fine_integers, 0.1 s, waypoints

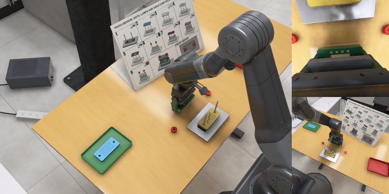R 531 -114 812, 0 0 -100, -1 100 0, 98. Base. Camera 133 565 1863, 40 -45 -80, -75 -66 0
53098,-11363,81180,228,-31387,14,9787,0,0,0

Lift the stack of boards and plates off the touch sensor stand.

53104,-11365,80778,363,-31364,29,8982,16,-65,-6
